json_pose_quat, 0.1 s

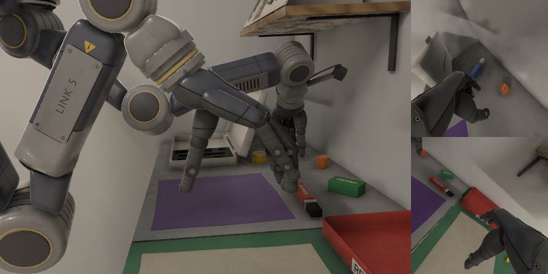R 449 -160 133, 0 0 -100, 100 0 0, 96, tips 15 -12 123, 21 106 124, 4 106 125, -13 107 122, -28 104 102. L 658 242 59, 14 0 -99, -3 -100 0, 31, tips 15 -15 125, 15 -78 126, 6 -43 75, -10 -40 66, -22 -39 60. Base. Camera 396 -544 274, 5 97 -22, 100 -6 -5
{"right": {"position": [0.449, -0.160, 0.133], "rotation": [0.000, -0.707, -0.707, 0.001], "gripper": 0.096, "thumb": [0.015, -0.012, 0.123], "index": [0.021, 0.106, 0.124], "middle": [0.004, 0.106, 0.125], "ring": [-0.013, 0.107, 0.122], "little": [-0.028, 0.104, 0.102]}, "left": {"position": [0.658, 0.242, 0.059], "rotation": [0.001, 0.997, -0.015, 0.069], "gripper": 0.031, "thumb": [0.015, -0.015, 0.125], "index": [0.015, -0.078, 0.126], "middle": [0.006, -0.043, 0.075], "ring": [-0.010, -0.040, 0.066], "little": [-0.022, -0.039, 0.060]}, "base": [0.000, 0.000, 0.000]}

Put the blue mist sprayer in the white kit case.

{"left": {"position": [0.675, 0.265, 0.060], "rotation": [-0.003, 0.992, 0.052, 0.112], "thumb": [0.015, -0.014, 0.125], "middle": [0.006, -0.044, 0.074], "ring": [-0.010, -0.040, 0.067], "little": [-0.021, -0.039, 0.060]}}
